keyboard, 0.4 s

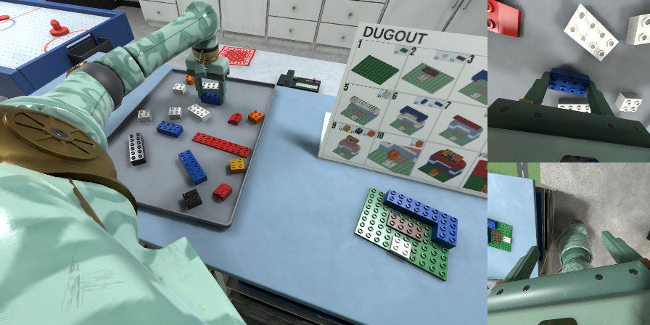R 360 149 -194, 0 100 0, 2 0 -100, 110. L -100 418 602, 0 100 1, -95 0 30, 62. Base. Head 50 51. Camera 444, 0 78 63, 100 0 0

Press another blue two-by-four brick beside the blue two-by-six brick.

L> d24 r23 s30 q5 x10
